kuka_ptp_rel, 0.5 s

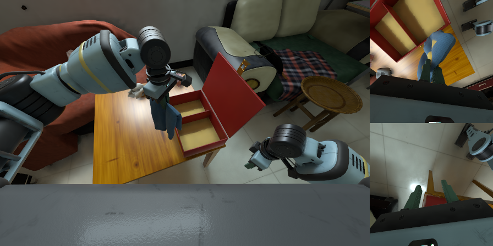R joints 46 56 -36 133 53 -99 9, 344 -279 696, 0 1 -100, -71 70 1, 50. L joints 111 22 -75 96 80 -101 131, 517 74 852, 0 0 -100, -87 50 0, 7. Torso joints 331. Base. Head 0 58. Camera 208 0 1217, 53 0 -85, 0 -100 0

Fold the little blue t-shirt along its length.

R: PTP_REL {A1 0.01, A2 0.02, A3 0.05, A4 -0.30, A5 0.11, A6 0.17, A7 -0.25}
L: PTP_REL {A1 0.01, A2 -0.25, A3 -0.08, A4 -0.45, A5 -0.04, A6 0.02, A7 -0.18}
L: GRIP(7.2)
SET_base({forward -56.3, left -5.0, turn_left 14.99})
